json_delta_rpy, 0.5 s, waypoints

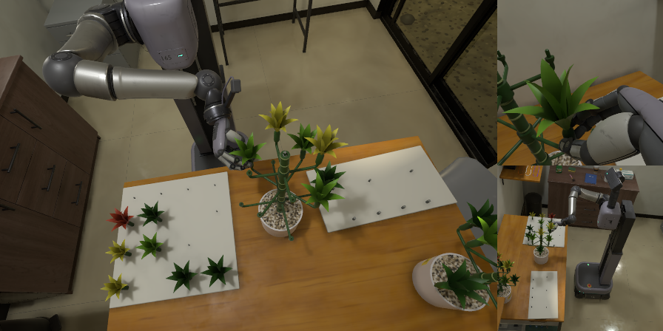R 537 179 300, 50 69 -53, 78 -62 -7, 7, tips 12 27 104, 21 47 106, 5 48 105, -9 36 47. Base. Camera 823 184 807, -48 -1 -88, 14 99 -9

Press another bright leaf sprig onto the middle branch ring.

{"arm": {"position": {"x": -0.1, "y": -1.6, "z": -10.6}, "grip": 0.00, "thumb": {"thumb_x": 2.0, "thumb_y": 18.0, "thumb_z": -7.0}, "index": {"index_x": -3.0, "index_y": -9.0, "index_z": -4.0}, "middle": {"middle_x": 0.0, "middle_y": -8.0, "middle_z": -4.0}, "ring": {"ring_x": 0.0, "ring_y": 0.0, "ring_z": -0.1}}, "base": {"forward": 0.0, "left": 0.2, "turn_left": 0.0}}
